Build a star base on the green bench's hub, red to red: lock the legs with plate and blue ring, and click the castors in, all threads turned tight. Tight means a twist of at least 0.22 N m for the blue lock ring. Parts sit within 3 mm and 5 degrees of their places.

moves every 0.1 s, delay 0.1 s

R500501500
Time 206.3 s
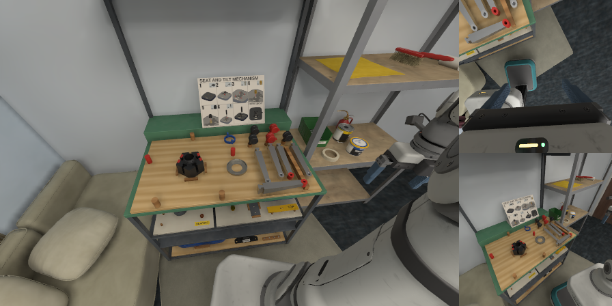C544 R616601322500600501599500487110e548519262

B500500502
B500500509
B500500519
B500500532
B500500544
R499501501 B500500556
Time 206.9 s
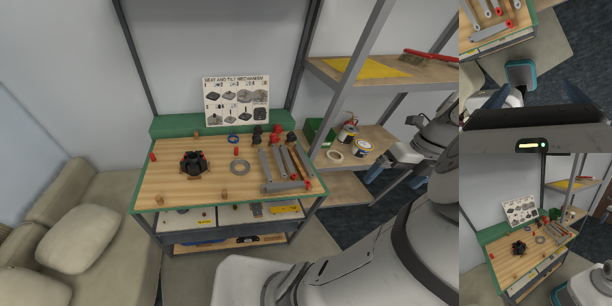C544 R616601322500600501599500487110e548519262

B500500567
B500500577
B500500587
B501501596
R499501501 B501501604
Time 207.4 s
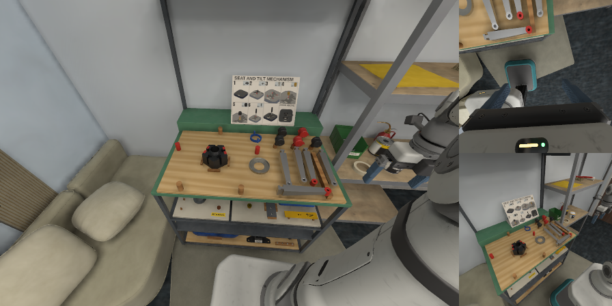C544 R615601322500600501599500487110e548519262

B500500611
B500501615
R499501500500499500500 B501503617
B500501618
B499500617
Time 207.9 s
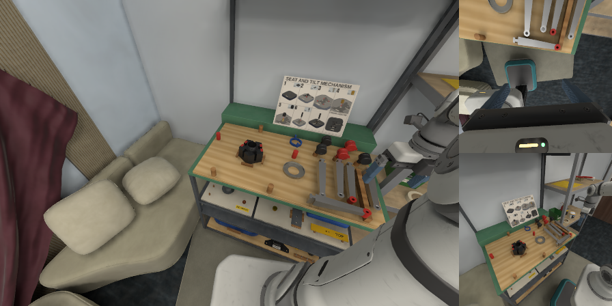C544 R615601322500600500599500487110e549519261

B502505611
B501503606
B498499600
B500504592
B500505584
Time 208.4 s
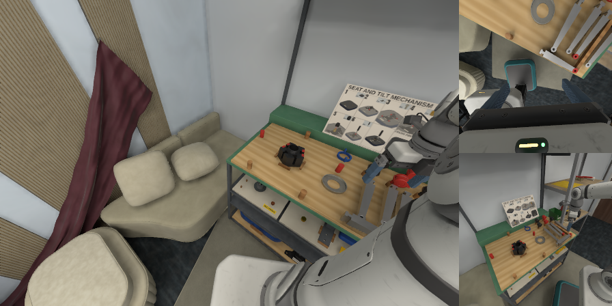C544 R614601323500600501599501487110e547520264

R499502502 B497501578
R507501493 B499504573
B499505564
B498503556
B499504549
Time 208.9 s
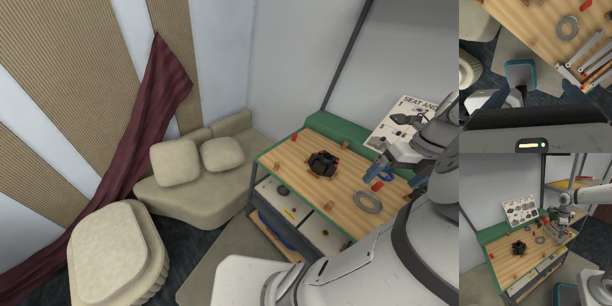C544 R616601322500600500599500487110e549519261

R500501499500501500500 B500505537
B500504526
B500504514
R502501499 B502505502
B506505488
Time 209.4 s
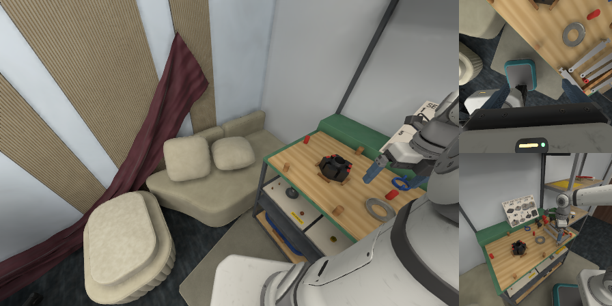C544 R615601322500600501599500487110e548519262

B509504472
R501502500 B512504452
B515503434
R501501500 B518502417
R502501500 B521502402
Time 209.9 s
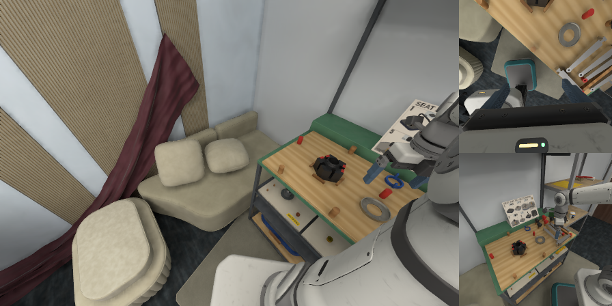C544 R616601322500600501599500487110e548519261

B523501389
R500501499500501500500 B526499381
B528498372
B527498367
B527497364
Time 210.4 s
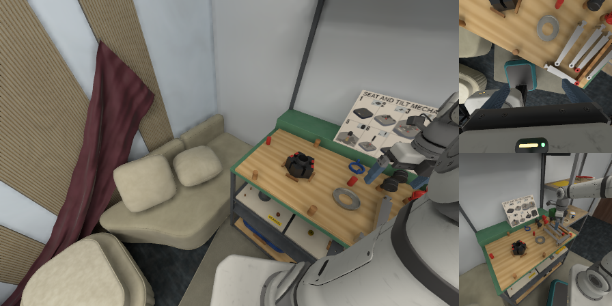C544 R616601321500600500599500486110e547520260

B529493369
R504503502 B529493377
B524497388
B523492400
B522490418
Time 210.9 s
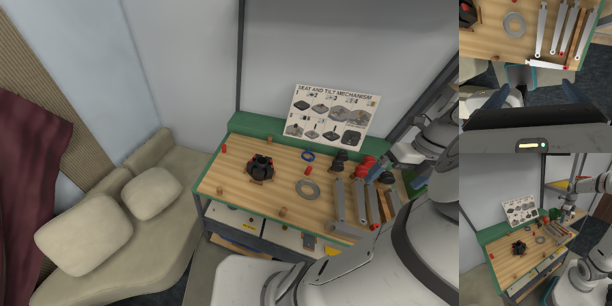C544 R617600321501600501599499486110e549519262

R504504503 B516493432
B513492443
R498500499 B511488464
R505504504500499501500 B507489478
B503489488
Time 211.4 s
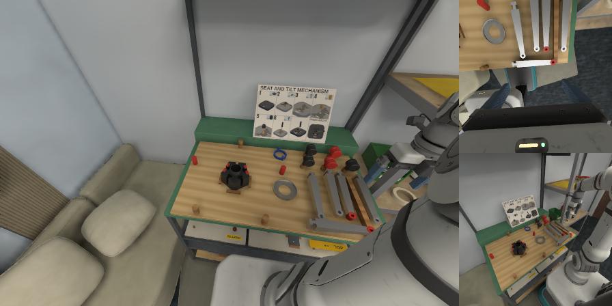C544 R615602321500600500599500486110e547520261

R497499499
hold
hold
hold
hold
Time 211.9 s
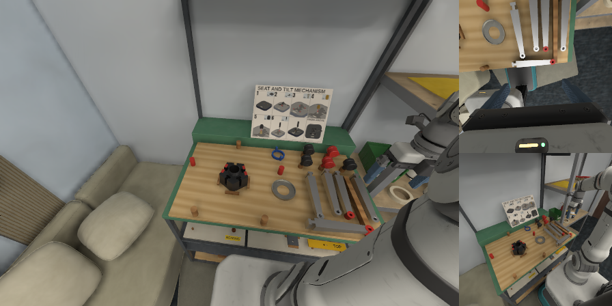C544 R616601322500600501599500487110e548519262

R500502500
hold
hold
hold
R502505504500507500460 B500500500
R504509509501515500460
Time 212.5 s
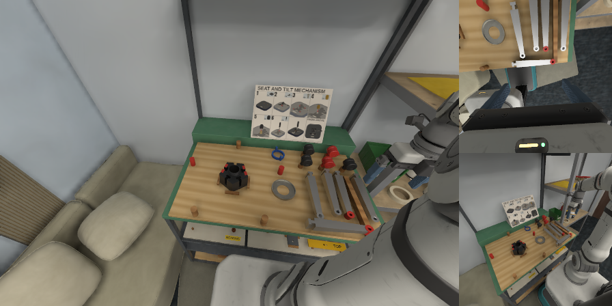C544 R616601322500600501599500487110e548519262

R506514515501524500460
R508518518501532500460
R510522522502538500460
R511523524502541501460
R510523525502542501500
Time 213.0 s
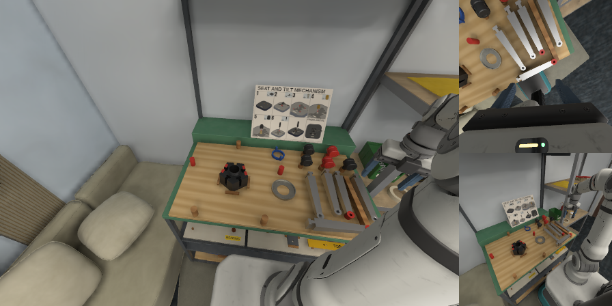C544 R619609330500600503581501441079e555520269

R510523525502542501500
R510523524503542501500
R511523524503543501500
R511523524503543502500
R511524524503542502500
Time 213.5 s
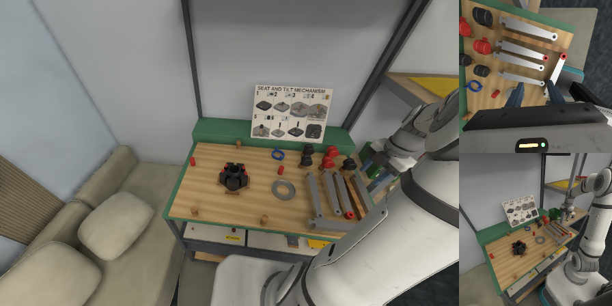C544 R625621343501600506515506401048e565524280

R511524524503542502500
R510523525503542503500
R510523525503542504500
R510523524503542504500
R511523524503542504500
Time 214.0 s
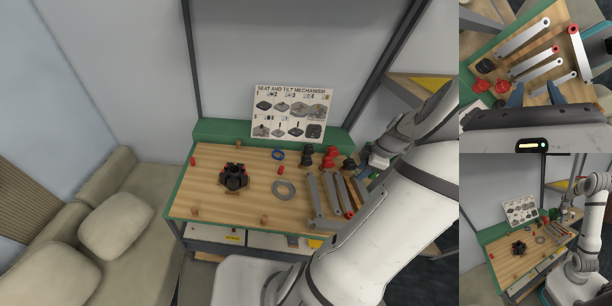C544 R630633357501599510440509420048e575530292

R511523524503542504500
R510524524503542504500
R510525524503541504500
R509530521502536504500
R507536517502529503500
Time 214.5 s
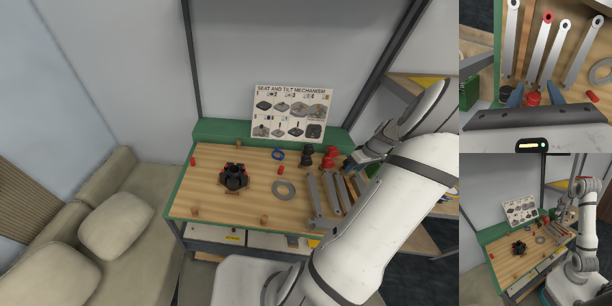C544 R636645370502599514401504486048e584538303

R504533510502517502500
R501524503501507501500
R501513500
hold
hold
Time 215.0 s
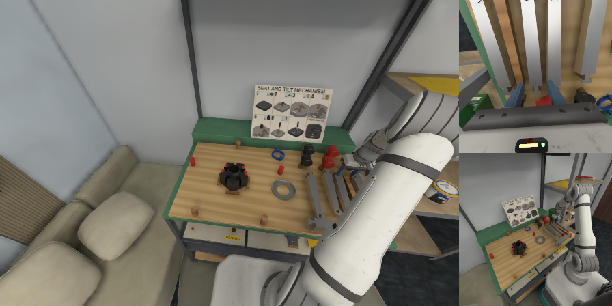C544 R638659375502599515401500515048e589546310

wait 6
R499502499
hold
R500501500
hold
R500502500500500500494
